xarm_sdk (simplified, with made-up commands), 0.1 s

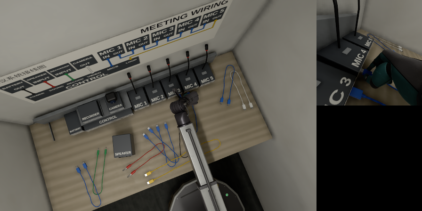R 881 -185 33, 31 -5 -95, -12 -99 1, 0, tips 15 38 121, 16 63 122, 6 33 77, -8 29 71, -16 29 63. Base. Camera 669 118 1404, 17 -7 -98, -42 -91 0
arm.set_servo_cartesian([881.4, -185.0, 33.3, 179.5, -18.5, -6.7])
arm.set_gripper_position(0)
arm.move_thumb(15.0, 37.6, 120.8)
arm.move_index(15.6, 63.2, 122.3)
arm.move_middle(6.4, 32.5, 76.7)
arm.move_ring(-7.8, 28.8, 71.0)
arm.move_little(-16.0, 29.4, 62.6)
base.move(0.0, 0.0, 0.0)

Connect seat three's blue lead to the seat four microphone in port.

arm.set_servo_cartesian([885.1, -185.4, 33.4, 179.5, -18.5, -7.4])
arm.move_thumb(19.5, 64.3, 107.2)
arm.move_index(21.2, 34.2, 111.5)
arm.move_middle(6.3, 32.7, 77.0)
arm.move_ring(-8.0, 28.7, 69.2)
arm.move_little(-15.2, 29.7, 64.4)
